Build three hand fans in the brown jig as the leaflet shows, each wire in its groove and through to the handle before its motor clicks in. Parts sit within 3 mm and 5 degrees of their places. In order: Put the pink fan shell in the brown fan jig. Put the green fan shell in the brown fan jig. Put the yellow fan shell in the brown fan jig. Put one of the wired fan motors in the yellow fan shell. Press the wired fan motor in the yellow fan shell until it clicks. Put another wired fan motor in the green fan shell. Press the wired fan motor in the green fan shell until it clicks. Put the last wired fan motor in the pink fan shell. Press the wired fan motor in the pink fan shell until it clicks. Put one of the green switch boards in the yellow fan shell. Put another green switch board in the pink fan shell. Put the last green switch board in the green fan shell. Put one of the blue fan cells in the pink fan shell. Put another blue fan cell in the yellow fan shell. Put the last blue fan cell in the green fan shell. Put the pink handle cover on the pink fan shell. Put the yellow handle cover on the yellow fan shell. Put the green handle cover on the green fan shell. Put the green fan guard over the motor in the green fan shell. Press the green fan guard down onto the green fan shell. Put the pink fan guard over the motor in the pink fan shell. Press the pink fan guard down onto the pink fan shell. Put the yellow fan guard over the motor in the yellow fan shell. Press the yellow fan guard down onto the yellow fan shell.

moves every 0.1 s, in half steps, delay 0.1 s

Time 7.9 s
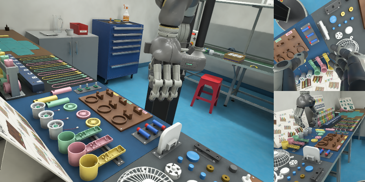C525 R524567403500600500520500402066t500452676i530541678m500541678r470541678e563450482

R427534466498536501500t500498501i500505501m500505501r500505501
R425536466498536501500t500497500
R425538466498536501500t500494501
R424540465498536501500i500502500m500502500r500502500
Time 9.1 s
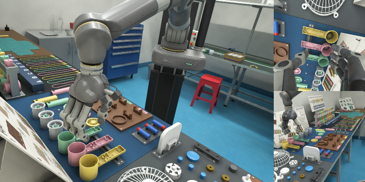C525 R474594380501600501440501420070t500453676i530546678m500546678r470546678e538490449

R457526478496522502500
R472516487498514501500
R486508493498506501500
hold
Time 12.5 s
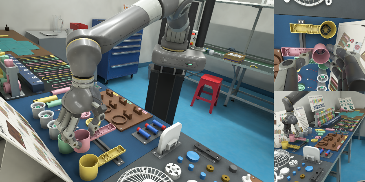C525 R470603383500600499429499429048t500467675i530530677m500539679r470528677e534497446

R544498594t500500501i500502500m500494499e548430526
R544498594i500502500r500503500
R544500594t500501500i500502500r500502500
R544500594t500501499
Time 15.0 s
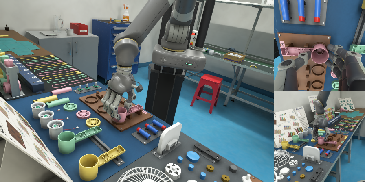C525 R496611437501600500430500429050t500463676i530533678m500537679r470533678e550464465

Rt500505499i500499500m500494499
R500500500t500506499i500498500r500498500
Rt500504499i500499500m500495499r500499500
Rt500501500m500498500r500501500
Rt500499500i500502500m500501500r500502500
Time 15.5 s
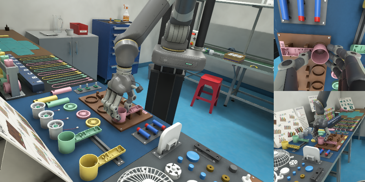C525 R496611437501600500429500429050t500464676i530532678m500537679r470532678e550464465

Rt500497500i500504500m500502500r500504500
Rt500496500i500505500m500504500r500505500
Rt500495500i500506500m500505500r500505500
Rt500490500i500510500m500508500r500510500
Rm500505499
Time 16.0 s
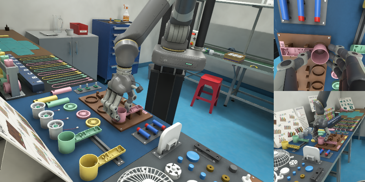C525 R496611437501600500429500429057t500461676i530537678m500541679r470537678e550464465

hold
hold
hold
hold
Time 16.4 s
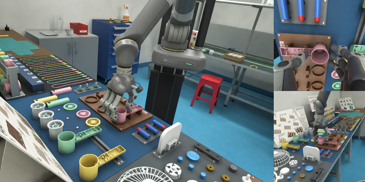C525 R496611437501600500429500429070t500453676i530545678m500546678r470545678e550464465

R500498500
R500482500
R496464495
R482450480
R466450461
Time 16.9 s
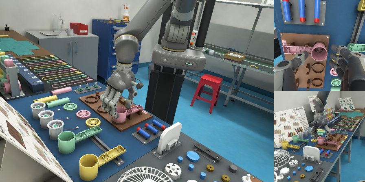C525 R495606436501600499429500429070t500452676i530545678m500546678r470545678e551462467

R451470441
R439490431
R437500426
R437502426e470554459
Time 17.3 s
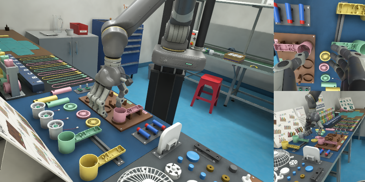C525 R486600425501600500429501429070t500452676i530545678m500546678r470545678e548466464

R435500426
R437500426
R435500426
R437500426
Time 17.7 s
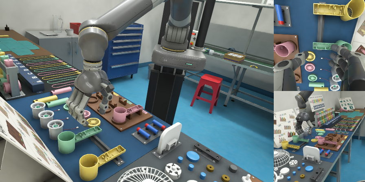C525 R469600406501600501429501429070t500452676i530545678m500546678r470545678e540479455

R441500430
R447500438
R461500454
R473500471
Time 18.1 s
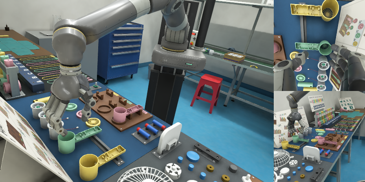C525 R457600392501600501429501429070t500452676i530545678m500546678r470545678e528494450

R486500484
hold
R500498500499502503500
hold
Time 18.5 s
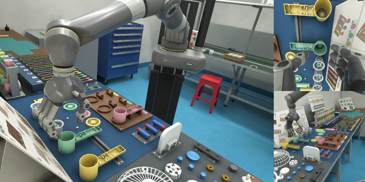C525 R454600389501600500429501429070t500452676i530545678m500546678r470545678e524499449

hold
hold
R500518500
R500538500
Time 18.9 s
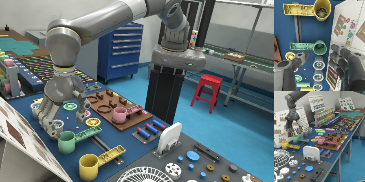C525 R454601389500600500429500430070t500452676i530545678m500546678r470545678e525498449

R497550499499500498500
R497550499
R498540501
R501530502
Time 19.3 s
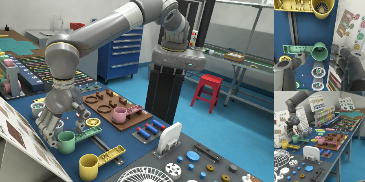C525 R454611389501600500429501430070t500452676i530545678m500546678r470545678e523504448

R500516500
hold
hold
hold
hold
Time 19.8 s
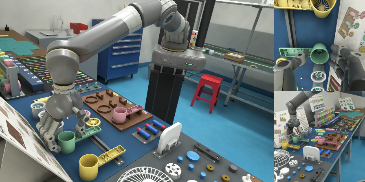C525 R454614389501600500429500430070t500452676i530545678m500546678r470545678e522506448

Rt500508500i500492500m500492500r500492500
Rt500502500i500499500m500499500r500499500
Rt500509499i500496500m500496500r500496500
Rt500505500i500495500m500495500r500495500
Ri500495500m500495500r500495500
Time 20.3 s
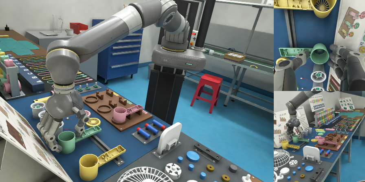C525 R454614389501600500429500430063t500456676i530542678m500542678r470542678e522506448

Rt500504500i500495500m500495500r500495500
Rt500504500i500496500m500495500r500496500
Rt500506499m500497500
Rt500513497i500494499m500493499r500494499
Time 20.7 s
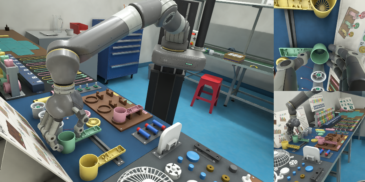C525 R454614389501600500429500430053t500461676i530536678m500538678r470536678e522506448

Rt500519495i500492498m500490498r500492498
R500490500t500517495
R500470500t500514497i500494499m500486498r500494499e512486501
R503450507t500508498i500497500m500488498r500498500
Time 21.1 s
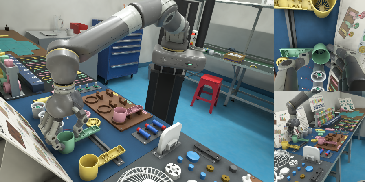C525 R454613389501600500429500430049t500468674i530530677m500539678r470529676e523505448

R508438518t500504500i500499500m500490499r500501501
R513446542t500502500m500491499r500504501
R521466570t500501500i500501500m500492499r500504501
R530484588t500501500i500502501m500494499r500504501
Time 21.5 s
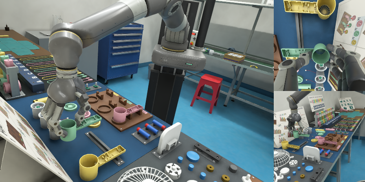C525 R455602393500600499429500430048t500467675i530530677m500538678r470528677e527494450

R533494595t500501500
R532498598t500501500i500502501m500495499
R532500598t500501500r500502500e528444531
R532500598502498499500t500501500i500501500
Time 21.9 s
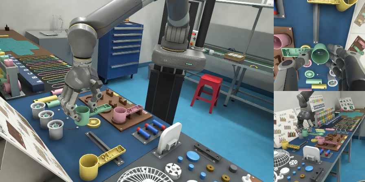C525 R462600414500600499429499430050t500465676i530532678m500538678r470532678e534478457

R532500598t500501500i500501500
R531500596t500501500m500496500
R531500596t500501500
R531504591i500501500
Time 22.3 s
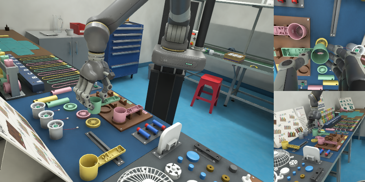C525 R470600435500600499430499429050t500464676i530533678m500537678r470533678e538466466

R528514584
R520522568m500497499
R513526542
R507520519e498508492
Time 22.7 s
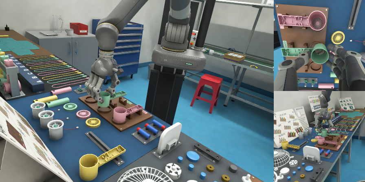C525 R476603454500600499430499429050t500463676i530533678m500537679r470533678e537459474

R503510505e502508490
hold
R501500502
hold
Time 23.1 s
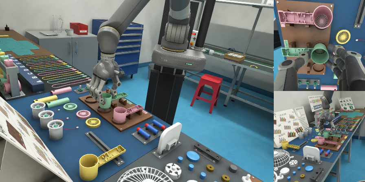C525 R477605456500600499430500429051t500463676i530533678m500537678r470533678e537460473

hold
hold
R497516499502504499500
R497530497504506498500
R498530496
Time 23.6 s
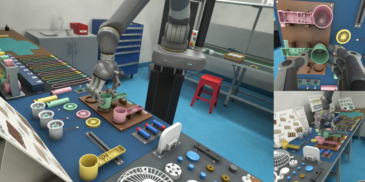C525 R477607456501600500429500430051t500463676i530533678m500537678r470533678e536461472

R499520498
R501510502500500500500
hold
hold
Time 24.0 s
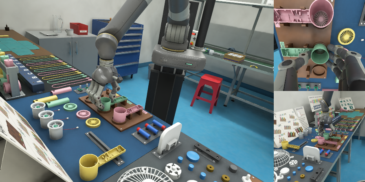C525 R476611456501600501428502431051t500463676i530533678m500537678r470533678e534464469

Rt500501500m500497500
Rm500499500
Rt500499500i500501500m500501500r500501500
Rt500498500i500503500m500502500r500503500
Rt500496500i500504500m500503500r500504500
Rt500495500i500505500m500504500r500505500
Rt500488500i500510500m500509500r500510500
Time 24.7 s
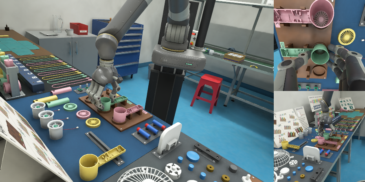C525 R477612456502600501428502431056t500461676i530536678m500540678r470536678e534464469

Rt500491500m500506500
Rm500503500
hold
hold
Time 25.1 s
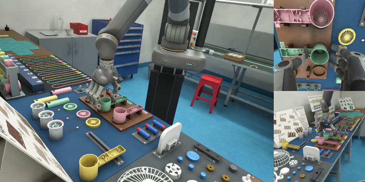C525 R477612456502600501428502431071t500453676i530545678m500546678r470545678e534464469

hold
R500496500
R499478498
R498460492
R500450467
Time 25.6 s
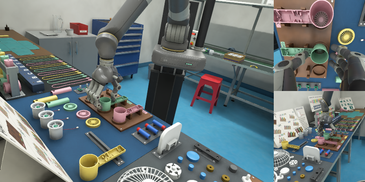C525 R476610456502600501428502431071t500452676i530545678m500546678r470545678e535463470

R501450440
R503470415
R503492402
R504500395500498500500
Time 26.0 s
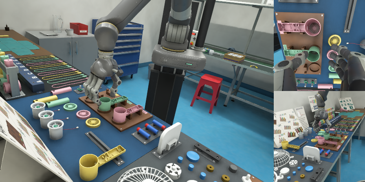C525 R477600444501600501428502431071t500452676i530545678m500546678r470545678e541462469

R504500395e514540458
R505500396e512544459
R502502395e507544462
R502502395496500502500e503546463
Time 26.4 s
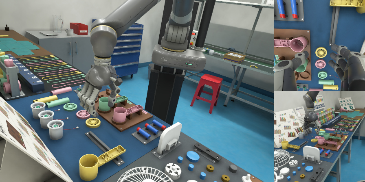C525 R477600421501600502428502430071t500452676i530545678m500546678r470545678e544471460

R502500395
R505500396498498501500
R503500397
R500500396
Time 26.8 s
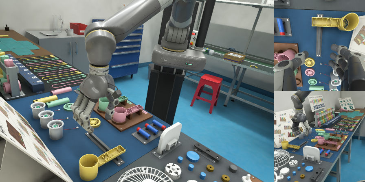C525 R478600397501600501429502430071t500452676i530545678m500546678r470545678e544483451

R501500398496500502500
R504500403
R502500413
R500502434
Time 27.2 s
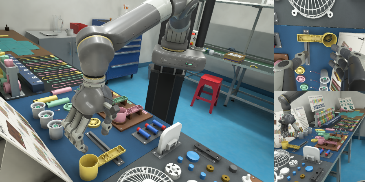C525 R478600374500600501429501430071t500452676i530545678m500546678r470545678e539499445

R500502453
R499498474
R498498492
R499500498497498499500
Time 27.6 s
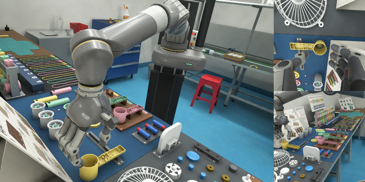C525 R479600363500600501429501430071t500452676i530545678m500546678r470545678e533510443

hold
hold
R501516502
R503534503499500503500
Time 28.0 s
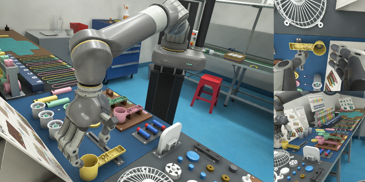C525 R479600363501600500429500429071t500452676i530545678m500546678r470545678e533510443

R503546503
R503546501
R498542501
R498532501
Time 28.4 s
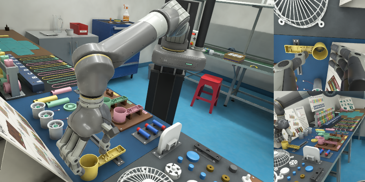C525 R479609363499600500429499429071t500452676i530545678m500546678r470545678e534513442

R500516500
hold
hold
Rt500504500i500496500m500496500r500496501
Rt500512500i500489500m500488500r500489501
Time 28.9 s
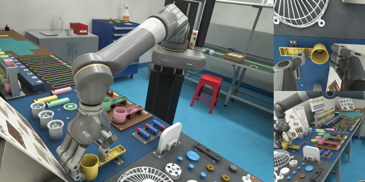C525 R479614363499600500429499429071t500452676i530545678m500546678r470545678e533516441

Rt500505499i500497500m500497499r500498500
Ri500498500m500498500r500498500
Rt500502500i500499500m500499500r500499500
Rt500509498i500494499m500494499r500493499
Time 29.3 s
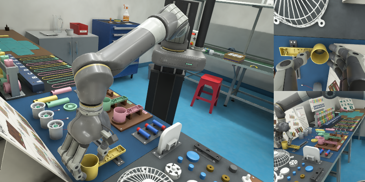C525 R479614363499600499429499429059t500458676i530540678m500540678r470540678e533515441

Rt500503500i500497500m500497500r500497500
Rt500502500
Rt500507499i500497500m500495500r500496500
Rt500515496i500492498m500491498r500492498
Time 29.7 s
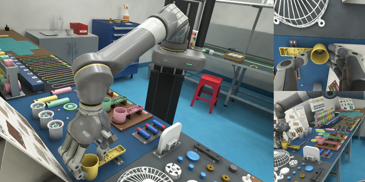C525 R479614363499600499429499429053t500462675i530536678m500538678r470536678e533515441

R500496500t500519495i500491498m500489498r500490498
R500478500t500515496r500494499
R501458502t500511498i500496500m500487498r500496500
R500440509t500506499i500498500m500488498r500500501e513462505
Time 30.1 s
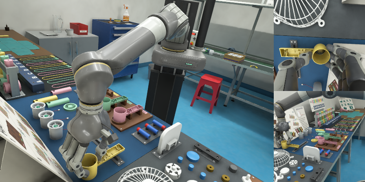C525 R479612363499600499429499429048t500468674i530529676m500540678r470528676e533514442

R496432520t500503500i500500501m500490499r500502501e517450508
R492436539t500501500i500502501m500491499r500503501e520432515
R487448563t500500501i500503501m500492499r500504500e524422522
R482466585t500499500m500493499r500503500
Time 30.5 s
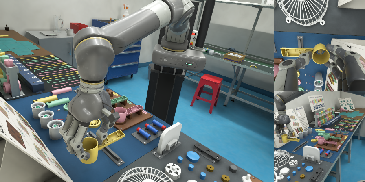C525 R478598368499600499429499429048t500467675i530529677m500539679r470528677e537502444

R481486597i500502500m500494499r500503500
R481496601m500495499
R479500602t500501500i500501500
R479500602i500501500
